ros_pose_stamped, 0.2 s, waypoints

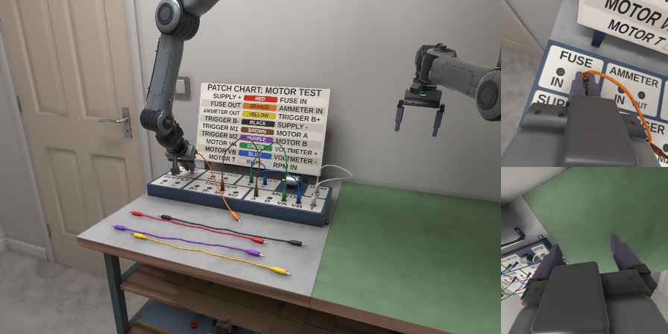R 369 -78 1121, 0 2 -100, 1 -100 -2, 94. L 120 627 936, 64 21 -74, 31 -95 0, 10. Base. Camera -732 -156 1353, 80 49 -34, 52 -85 1
right_pose: {position: {x: 0.3695, y: -0.0777, z: 1.1212}, orientation: {x: -1.000, y: -0.007, z: -0.003, w: 0.011}}
right_gripper: {position: 0.0940}
left_pose: {position: {x: 0.1197, y: 0.6267, z: 0.9362}, orientation: {x: -0.921, y: -0.148, z: -0.355, w: 0.057}}
left_gripper: {position: 0.0104}
base: {forward: 0.0000, left: 0.0000, turn_left: 0.000}

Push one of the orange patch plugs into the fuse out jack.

right_pose: {position: {x: 0.3688, y: -0.0787, z: 1.1208}, orientation: {x: -1.000, y: -0.004, z: -0.002, w: 0.008}}
left_pose: {position: {x: 0.1180, y: 0.6257, z: 0.9322}, orientation: {x: -0.925, y: -0.149, z: -0.346, w: 0.053}}
left_gripper: {position: 0.0004}
base: {forward: 0.0002, left: -0.0002, turn_left: 0.000}
